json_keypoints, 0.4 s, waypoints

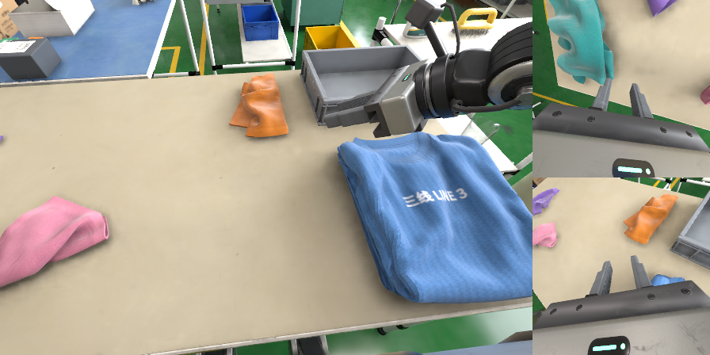R 421 -156 190, 53 57 -63, 73 -69 -1, 34. L 231 673 93, 6 24 -97, -3 -97 -24, 33. Base. Head -6 53. Camera 114 -7 440, 60 -6 -79, -10 -100 0
{"right": {"points": [357.0, -224.8, 265.4, 401.2, -137.7, 190.6, 440.4, -174.8, 190.2]}, "left": {"points": [224.0, 644.7, 209.0, 230.7, 647.7, 86.3, 232.2, 699.0, 99.0]}, "base": [0.0, 0.0, 0.000], "head": [-0.099, 0.919]}

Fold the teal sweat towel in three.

{"right": {"points": [356.9, -224.8, 265.1, 401.2, -137.7, 190.3, 440.4, -174.8, 189.8]}, "left": {"points": [181.0, 695.6, 209.8, 201.6, 691.8, 87.7, 201.8, 751.3, 101.2]}, "base": [0.1, 0.0, 0.000], "head": [-0.101, 0.917]}
